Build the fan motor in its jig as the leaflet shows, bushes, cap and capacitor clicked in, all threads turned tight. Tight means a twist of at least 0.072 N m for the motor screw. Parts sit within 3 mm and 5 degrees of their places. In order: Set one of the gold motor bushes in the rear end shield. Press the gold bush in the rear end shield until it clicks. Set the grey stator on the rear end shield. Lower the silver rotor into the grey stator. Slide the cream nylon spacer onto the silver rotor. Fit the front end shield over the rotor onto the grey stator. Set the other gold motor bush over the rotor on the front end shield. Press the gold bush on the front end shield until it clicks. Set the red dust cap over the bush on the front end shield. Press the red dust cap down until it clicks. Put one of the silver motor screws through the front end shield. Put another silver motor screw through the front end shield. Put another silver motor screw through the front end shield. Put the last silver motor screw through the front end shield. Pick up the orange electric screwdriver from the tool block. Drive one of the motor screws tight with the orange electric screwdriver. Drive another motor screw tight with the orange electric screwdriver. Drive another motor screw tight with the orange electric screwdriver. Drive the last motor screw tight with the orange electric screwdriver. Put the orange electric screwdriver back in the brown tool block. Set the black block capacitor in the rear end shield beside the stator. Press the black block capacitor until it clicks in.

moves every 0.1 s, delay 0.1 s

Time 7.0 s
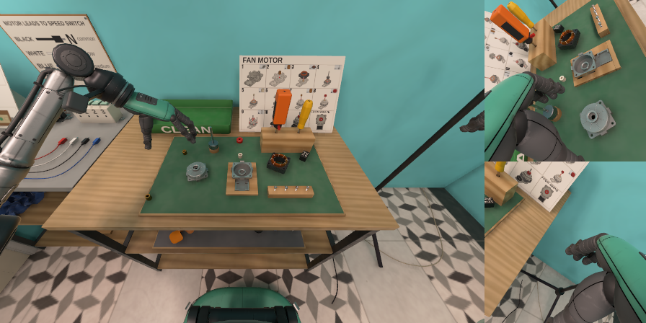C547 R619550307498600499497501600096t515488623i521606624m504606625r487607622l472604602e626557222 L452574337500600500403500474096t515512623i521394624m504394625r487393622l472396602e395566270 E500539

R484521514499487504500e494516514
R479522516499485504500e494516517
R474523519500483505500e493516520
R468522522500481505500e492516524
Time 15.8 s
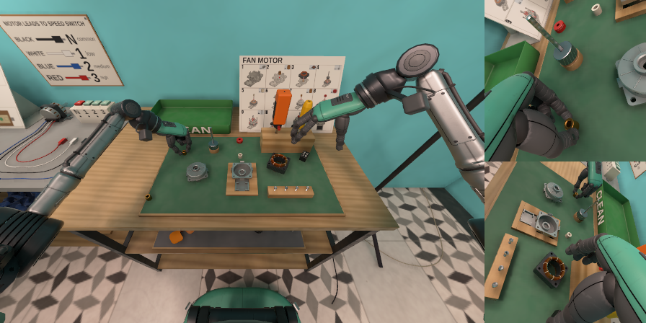C547 R553574337500600500404500526096t515488623i521606624m504606625r487607622l472604602e608566269 L446608364500600500417500445003t515467624i516441626m506456572r490460564l479461558e404574273 E500539

Lm500500497r500500497
Lm500500497r500500497l500500498
L500495500
L501487499t501492498m500500497r500499498l500499498
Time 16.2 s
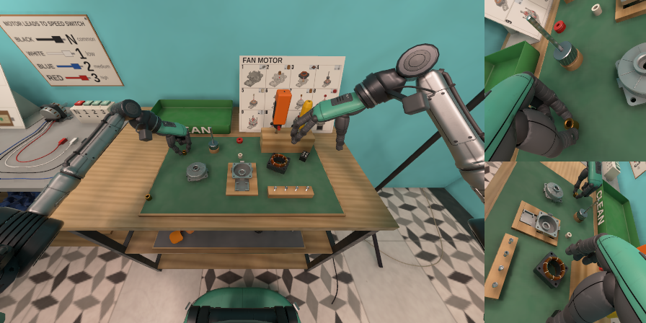C547 R553574337500600500404500526096t515488623i521606624m504606625r487607622l472604602e608566269 L446608364500600500417500445003t515467624i516441626m506456569r490460560l479461555e404574273 E500539

L506478497500501500500
L515475493
L528476487500502500500m500499498r499499499l500499499
L540481482500502500500
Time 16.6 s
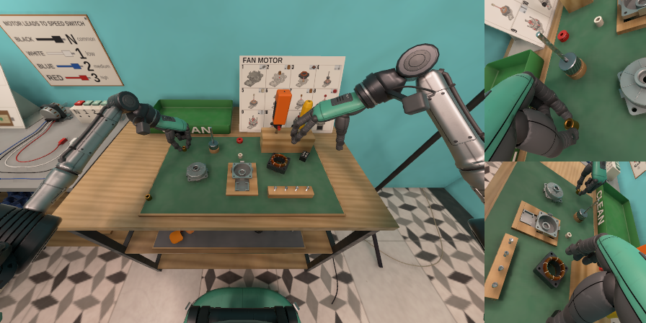C547 R553574337500600500404500526096t515488623i521606624m504606625r487607622l472604602e609566269 L447602363500600500416500445003t515467624i516441626m506456566r491460559l479460553e404572274 E500539

L547487478500503500500
L550492477r500498499
L550495477499503500500
L551498477
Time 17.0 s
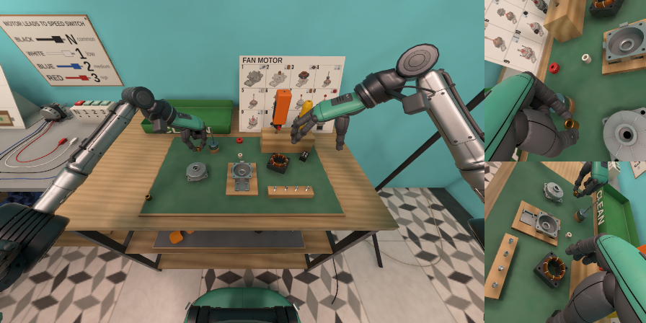C547 R553574337500600500404500526096t515488623i521606624m504606625r487607622l472604602e608566269 L466595355499600501415500448004t515467624i516441626m506455565r490458558l479459552e406574275 E500539

L550501477500503500500
L550504477500503500500
L548507478500503499500
L544512480500502499500
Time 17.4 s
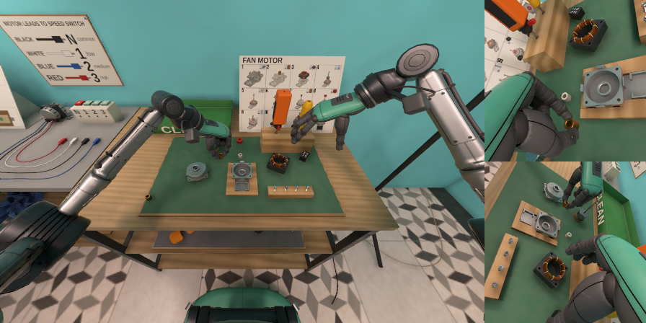C547 R553574337500600500404500526096t515488623i521606624m504606625r487607622l472604602e608566269 L486595345499600500413499451004t515467624i516441626m506455565r490457557l479459552e413577278 E500539

L534516484500502500500
L521518491
L509515496
L502509498
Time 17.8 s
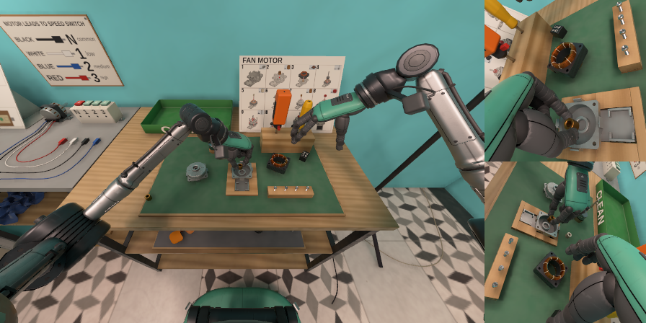C547 R553574337500600500404500526096t515488623i521606624m504606625r487607622l472604602e608566269 L500600339499600500411499454004t515467624i516441626m506455565r490457557l479459552e419581278 E500539

hold
hold
L500499500
L500500500500500499500
L500503502501500496500
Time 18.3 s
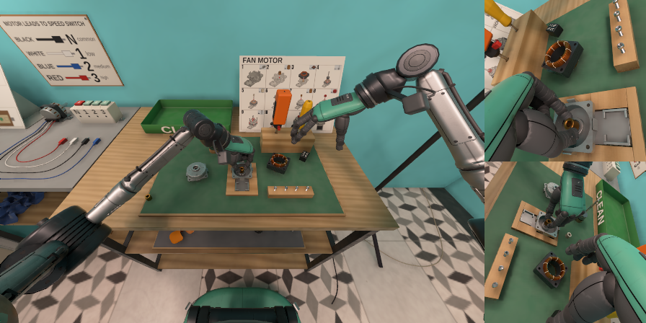C547 R553574337500600500404500526096t515488623i521606624m504606625r487607622l472604602e608566269 L501603339499600500411499454004t515467624i516441626m506455565r490457557l479459552e420582277 E500539

L499506503501500494500
L499508502501500495500
L499507500t500494499i501506498
L500505500t500498499i500502499
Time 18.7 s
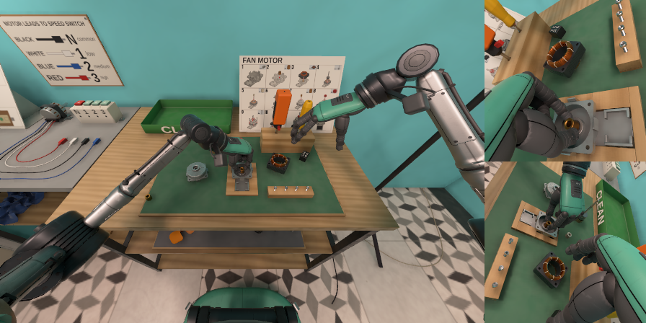C547 R553574337500600500404500526096t515488623i521606624m504606625r487607622l472604602e608566269 L501605340506600501412505454004t515467624i516441626m506455565r490457557l479459552e419584275 E500539

L500502500t500501500i500499500
Lt500502500i500499500
Lt500502500i500498500
Lt500503500i499498500
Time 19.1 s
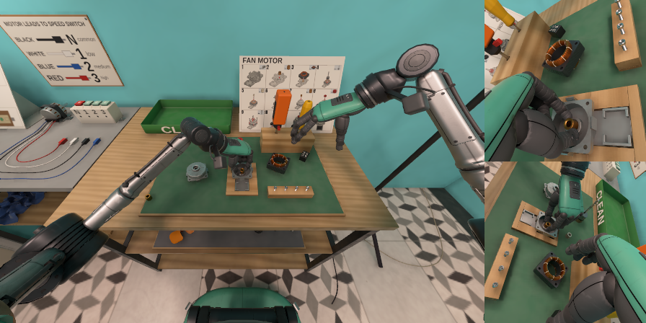C547 R553574337500600500404500526096t515488623i521606624m504606625r487607622l472604602e608566269 L501606340506600501412506454005t515467624i515440626m506455565r490457557l479459552e418584275 E500539

Lt500507500i499493499m500500501r500501501l500500501
Lt500508500m500502504r500502504
Lt500507500i500496499m500501504r500500504l500502505
Lt500503500i500499500m500502505r500501503
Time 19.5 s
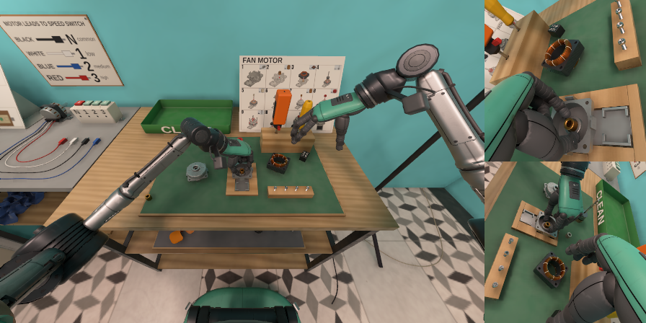C547 R553574337500600500404500526096t515488623i521606624m504606625r487607622l472604602e608566269 L501606340506600501412506454013t515473624i515434625m506456566r490459559l478459553e418584274 E500539

Lt500501500m500500506r500501506l501501506
Lt500496500i500503500m500500504r500501504l501500503
Lt501493499i501505499m500499499r500500499l500499499
Lm500500497l500500497
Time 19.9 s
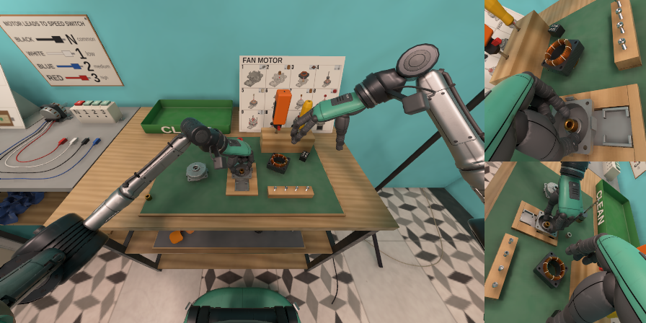C547 R553574337500600500404500526096t515488623i521606624m504606625r487607622l472604602e608566269 L501606340506600501412506454013t515473624i515434625m507457573r490460565l479461559e418584274 E500539

Lt500502501i500497501m500500502r500500502l500500501
Lm500500502r500500502
L500499500t499504501i499496501m500500502r500500502l500500502
L500496500500500502500m500500501r500500501
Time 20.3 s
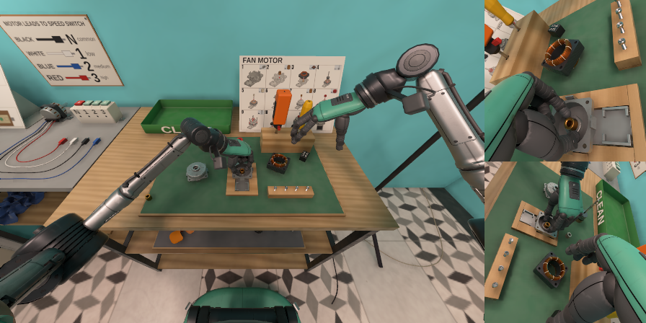C547 R553574337500600500404500526096t515488623i521606624m504606625r487607622l472604602e608566269 L501606340506600501412506454010t515471624i516436625m507457572r490460564l479461558e418584274 E500539

L501492500499500504500t500501500
L501490499499500504500
L501491499499500504500t500499500
L501494499
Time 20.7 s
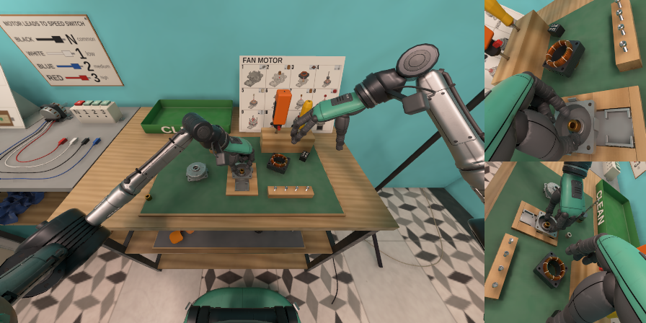C547 R553574337500600500404500526096t515488623i521606624m504606625r487607622l472604602e608566269 L501604339502600500411502453013t515473624i515433626m507457574r490460566l478461559e419583276 E500539

hold
L500499500
Lt500497500i500504500
Lt500495500i500506500
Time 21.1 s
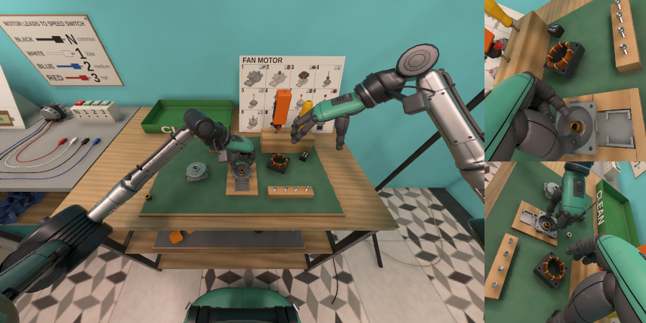C547 R553574337500600500404500526096t515488623i521606624m504606625r487607622l472604602e608566269 L501603339500600500411500454012t515473624i515433626m507457574r490460566l478461559e420582278 E500539

Lt500495500i500506500
Lt500495500i501506500
Lt500495500i501506500
Lt500495500i501506500
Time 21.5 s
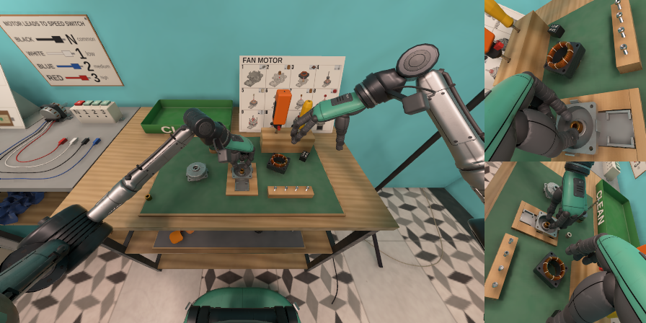C547 R553574337500600500404500526096t515488623i521606624m504606625r487607622l472604602e608566269 L501602339500600500411500454002t515466625i516441626m507457574r490460566l478461559e420582278 E500539

Lt500495500i501506500
Lt500495500i501506500
Lt500495500i500504499
Lt500495498i500507498
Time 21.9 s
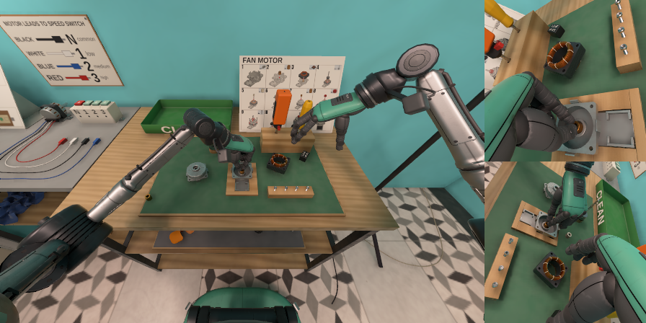C547 R553574337500600500404500526096t515488623i521606624m504606625r487607622l472604602e608566269 L501602339500600500411500454000t515461625i517448626m507457574r490460566l478461559e420582278 E500539

Lt502479491i504522490m500500498r500500498l501500499
Lt502485494i503517493m500500497r500500497l501499497
Lt501495498i501506498m500500497r500500497
Lt501497499i500503499m500500497r500500497l500500498
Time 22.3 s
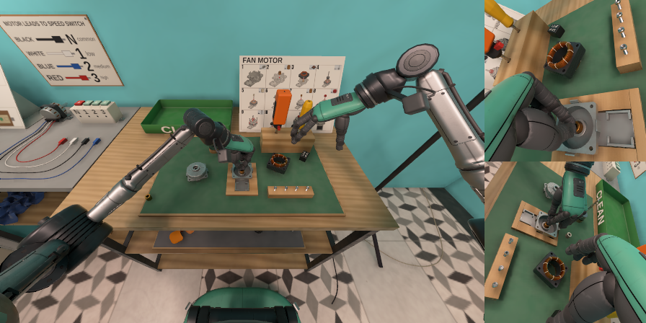C547 R553574337500600500404500526096t515488623i521606624m504606625r487607622l472604602e608566269 L501602339500600500411500454000t515459624i518450625m507457571r490460563l479460557e420582278 E500539

L500502500t500497499m500500497r500500497l500500498
L500506500m500500497l500500498
L500509500m500499498r500499498
L500511500i501503499r500499500
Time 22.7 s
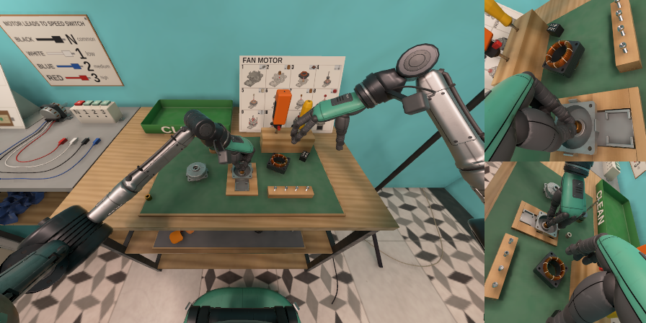C547 R553574337500600500404500526096t515488623i521606624m504606625r487607622l472604602e608566269 L501604339500600500411500454000t514460624i517449625m507457568r490460560l479460555e420582277 E500539

L499515499t501492497i501508497m500500501l500500501
L499519499t502491497i502509497m500500502r500500502
L499521500t502490497i502511496
L499521500t502489496i502512495
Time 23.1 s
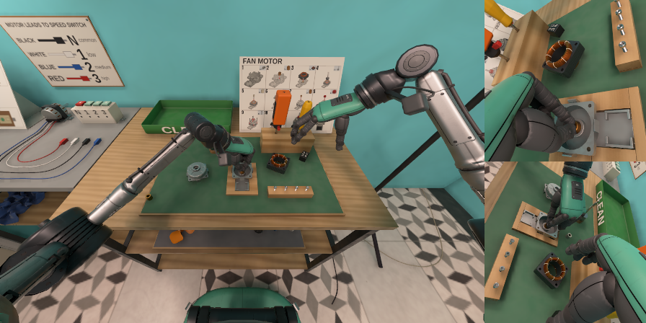C547 R553574337500600500404500526096t515488623i521606624m504606625r487607622l472604602e608567270 L502604340501600502411502454000t514460624i517449625m507456568r490459561l478460555e420583278 E500539

Lt501487496i501513495
Lt502486495i501515494
Lt502484495
Lt502483494i501516493
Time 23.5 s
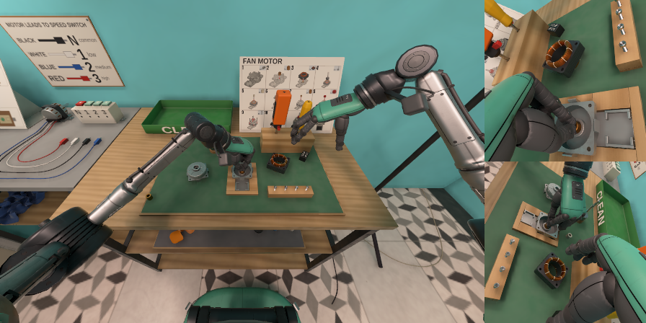C547 R553574337500600500404500526096t515488623i521606624m504606625r487607622l472604602e609567270 L502604341501600502412502453000t514460624i518450625m507456569r490459562l478460556e420583278 E500539

Rr500499500 L499521499t502482494i499517493
Ri501500500m501500500r500480501l501492504
Ri502500500m502500500r501448487l503463506 Lt504480493i501519491r500500499
Ri502500500r502438457l507439486 Lt506479492i503521490m500500499
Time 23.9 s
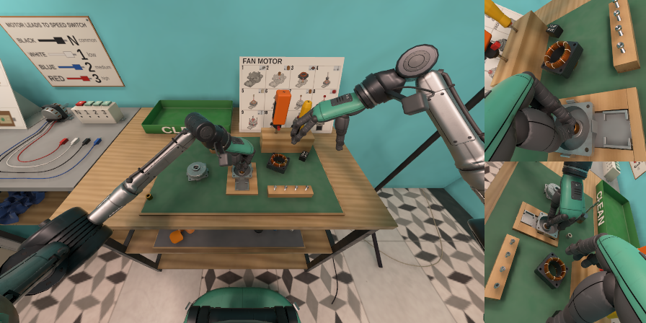C547 R553573337500600500404500526096t515488623i522605624m505606625r487593623l472598605e608567270 L502604340501600502411501454000t511459624i518450625m507456569r490459562l478460556e420583278 E500539

Rr502460447l506448460
Rl504475456 Lt506477491i504523489l500500499
Rr501499488l500497471 Lt506476490i504524488
Rr500500498l500500492 Lt507475489i505525487
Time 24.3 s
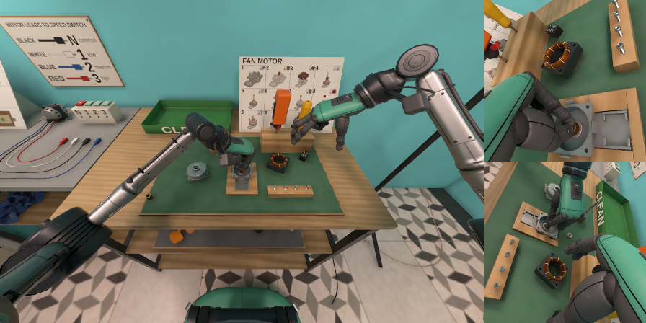C547 R553573337500600500404500526096t515488623i523606624m506606625r490540569l479538566e608567270 L502604340501600502411501454000t511460624i517450625m507456568r490459561l478460555e420583278 E500539

R499502504t500502501i500494501m500497500r500500497l500501496 L497520503r499499499
R492509508499502500500t500508501i500492501m500492500 L497512503t506483493i503517492m500500501r499500501l501500501
R483518514499505500500t500511501i501493501m500489500 L497503503t505497498i501501498m500500504r500500502l501501503
R474527519500508500500t500507501i501495500m500495500 L497493503t504507500i499491500m499500506l500501504
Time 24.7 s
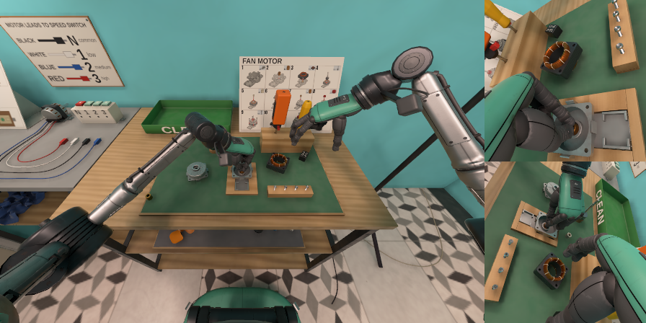C547 R551575338500600500404500528091t515493624i523598625m506601625r490540567l478539560e608567270 L502604340500600501411501454000t511460624i517450625m507456569r490459561l479460555e420583278 E500539

R469531520500510500500t500501500i500499500 L496483502t504508500i499489500r500500502l500501504
R469533517500510500500t500509501i500495500m500496500r500500499l501500499 L491472499500502500500t501507501r500500502l500500502
R473533515501510500500t500501500i500499500m500498500l501500500 L484467497500504500500t500503501i499496501r500500502
R480529512501508500500t500508501i500496501m500495500l500500499 L471467498500505500500r500500502
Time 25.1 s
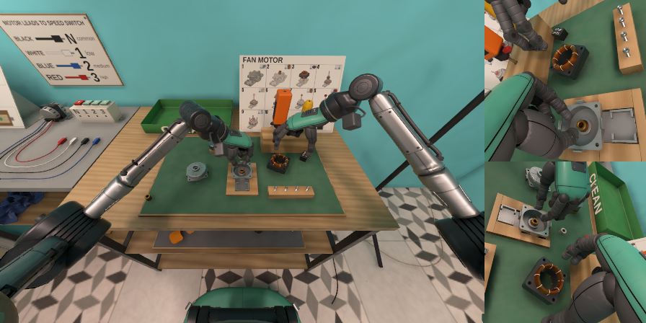C547 R539588345500600499409501541078t515501625i524594626m506595625r490540566l479539559e602572272 L499596339500600500411500455005t515467624i516439625m506456574r490459564l478461559e420580279 E500539

R487523508501506501500t500497499i500502500m501500500l500500501 L459468498500506500500
R493513504 L451472498499506500500r500501501
Ri500502499m500502500 L448476497499506500500
L446480497500506500500t500499500
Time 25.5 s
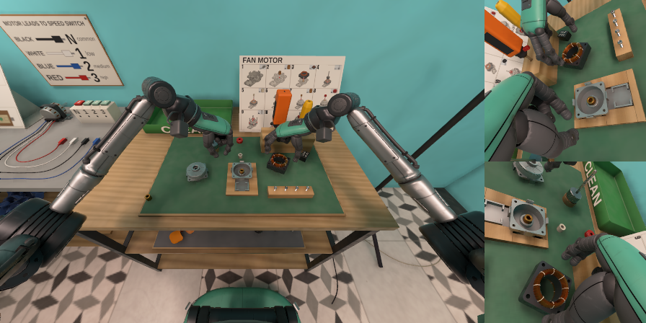C547 R535596348500600500412500547078t515501625i524594626m507594625r490540566l479539560e598575272 L485585338500600500408500461005t515468624i516439626m506456574r490459566l478461559e411575278 E500539

Rt500499500 L445483497500507500500
L447486498499507501500
L450489498499506501500
L460493498499504500500
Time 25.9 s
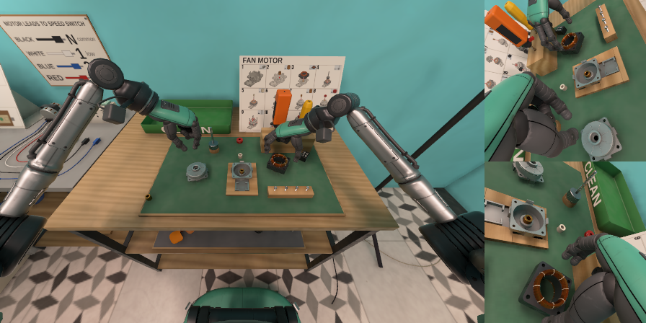C547 R535596348500600500412500547081t515499624i524595625m506595625r490540566l479539560e598576272 L463578337500600501405500470004t515467624i516439626m506456574r490460566l478461559e400570272 E500539

L471497498499503500500
L485500499
hold
hold
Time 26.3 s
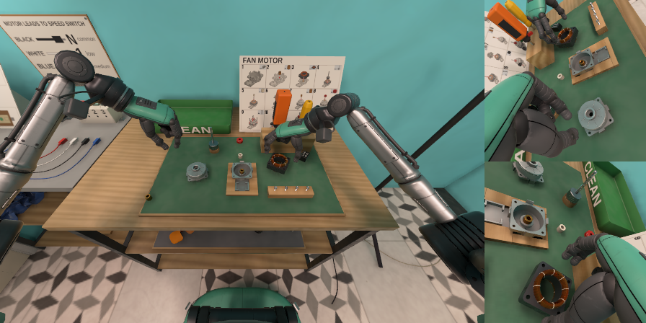C547 R535596348500600500412500547081t515499624i524595625m506595625r490540566l479539560e598576272 L451576337500600500403500475004t515467624i516439626m506456574r490460566l478461559e395568269 E500539

hold
L500500500
R500505500
R499513500500501499500
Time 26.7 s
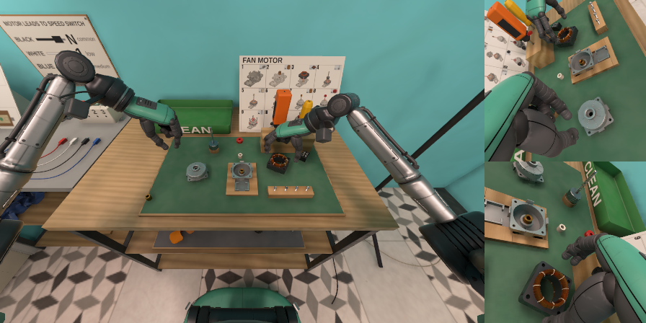C547 R535596348500600500412500547081t515499624i524595625m506595625r490540566l479539560e598576272 L451576337500600500403500475004t515467624i516439626m506456574r490460566l478461559e395568269 E500539

R498520500
R499521500
R500517500
hold
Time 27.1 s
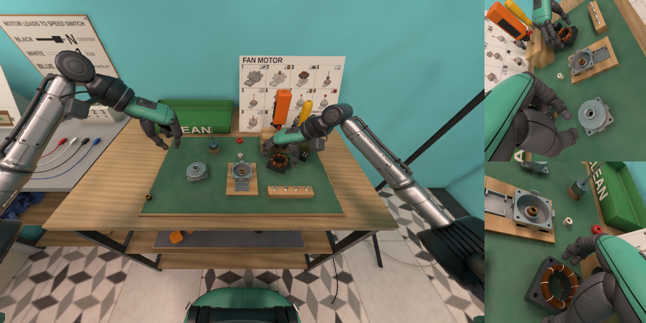C547 R534603348501600500412501548081t515499624i524595625m506595625r490540566l479539560e598577271 L451576337500600500403500475004t515467624i516439626m506456574r490460566l478461559e395568269 E500539

hold
hold
Rt500506500i500494500m500495500
hold
Rt500506500i500494500m500495500
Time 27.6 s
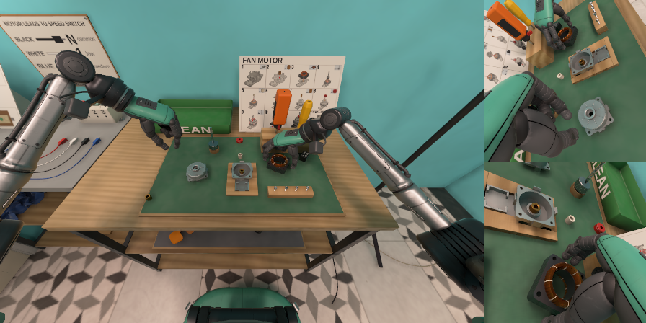C547 R534605348501600500412500548081t515499624i524595625m506595625r490540566l479539560e598578270 L451576337500600500403500475004t515467624i516439626m506456574r490460566l478461559e395568269 E500539

Rt500506500i500494500m500495500
Rt500506500i500494500m500495500
Rt500505500i500499500m500495500
Rt500501500i500499500m500499500
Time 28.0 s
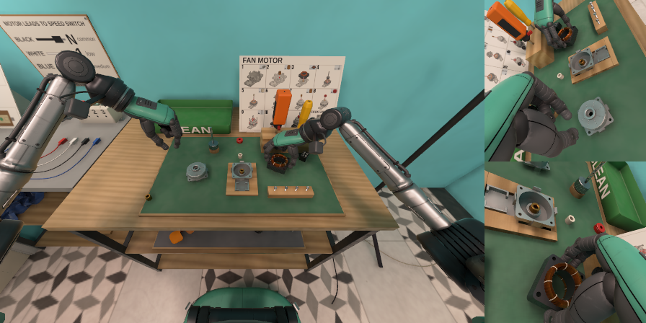C547 R534605348501600500412500548064t515508624i524586625m506587625r490540566l479539560e598578270 L451576337500600500403500475004t515467624i516439626m506456574r490460566l478461559e395568269 E500539

Rt500509500i499495500m500497499l500500499
Rt501518499i499490500m500493499r500500497l500500497
Rt501523498i499488500m500490499l501500497
Rm500490499r500500497
Rt501523497i499487499m500489498r500500497l501501498
R500500500l501500498
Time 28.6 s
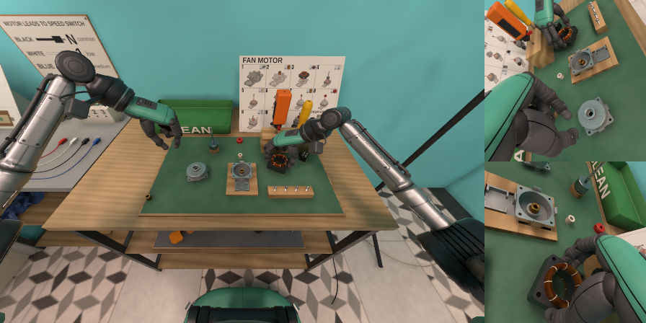C547 R534605348501600500412500548061t515510624i524585625m506586625r490540563l479540557e598578270 L451576337500600500403500475004t515467624i516439626m506456574r490460566l478461559e395568269 E500539

Rr500500497l500500498
Rr500501497l500500498
R500499500
R500492500500499500500r500501498l500501498
R498484499500498500500
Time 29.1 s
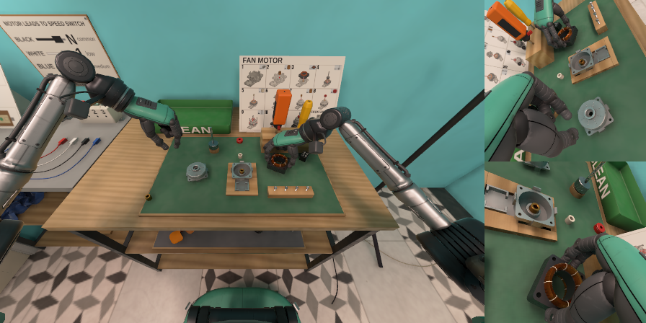C547 R534605348501600500412501547061t515510624i524585625m506585625r490541558l479540553e598578270 L451576337500600500403500475004t515467624i516439626m506456574r490460566l478461559e395568269 E500539

R490478497500494500500
R479476494500490500500t502523497r500501499l500501498
R468480491500486500500
R461484489500484500500
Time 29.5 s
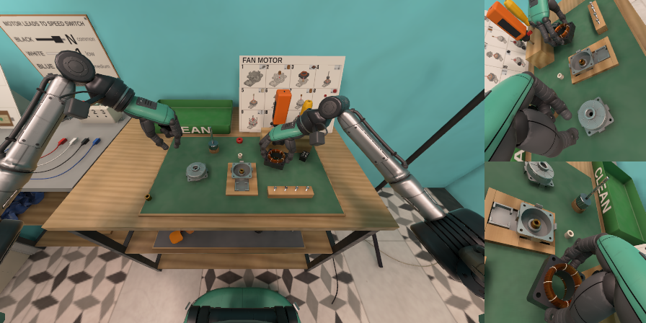C547 R529597346501600500408501538061t515510625i524585625m506585625r490541557l478541551e596576273 L451576337500600500403500475004t515467624i516439626m506456574r490460566l478461559e395568269 E500539

R459489489500483500500r499501499
R458491489500483500500
R459495489500483501500
R462498489501485501500
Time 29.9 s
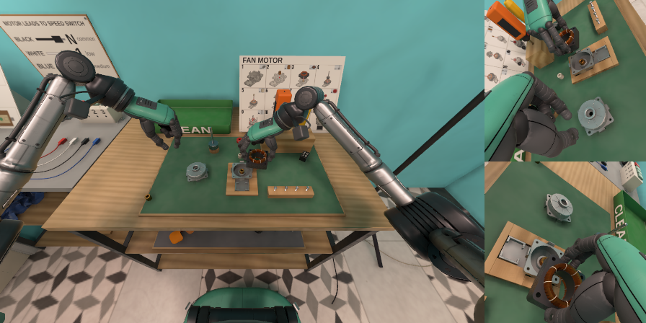C547 R512593342501600500401501516061t515510625i524585625m506585625r490542556l478542551e586575281 L451576337500600500403500475004t515467624i516439626m506456574r490460566l478461559e395568269 E500539

R473504492500489500500
R484507495500493500500
R494506498
hold
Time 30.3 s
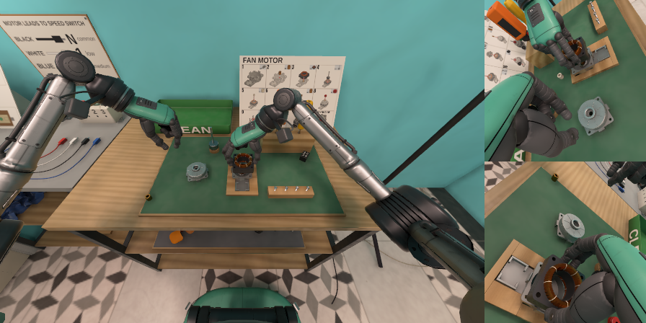C547 R502596340501600500400501501061t515510625i524585625m506585625r489542556l478542551e579575285 L451576337500600500403500475004t515467624i516439626m506456574r490460566l478461559e395568269 E500539

hold
R500498499
hold
hold
hold
R500497499
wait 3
R499502500500499500500
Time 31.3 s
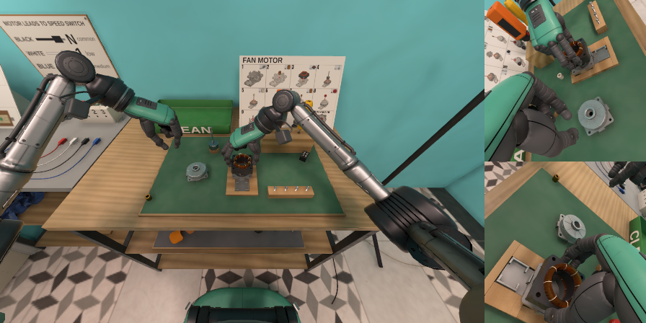C547 R502596339500600500400500501061t515510625i524585625m506585625r489542556l478542551e578576284 L451576337500600500403500475004t515467624i516439626m506456574r490460566l478461559e395568269 E500539

R499506500
R499508500
R500507500
R500506500
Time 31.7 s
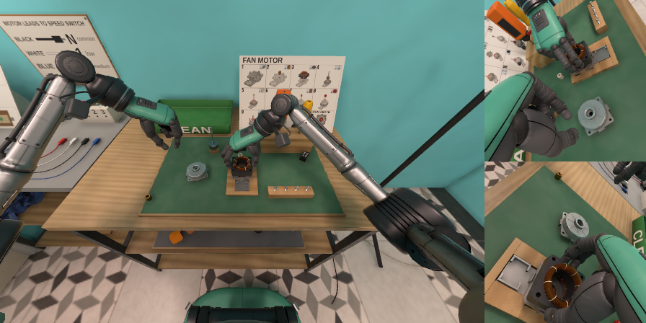C547 R502599340501600500400501500061t515510625i524585625m506585625r489542556l478542551e578576284 L451577337500600500403500475004t515467624i516439626m506456574r490460566l478461559e395568269 E500539

R500507500t501517498i500491499m500492499
R500504500t500506500i500497500m500497500
R500501499t500499500i500501500m500501500
Rt500499500i500501500m500501500
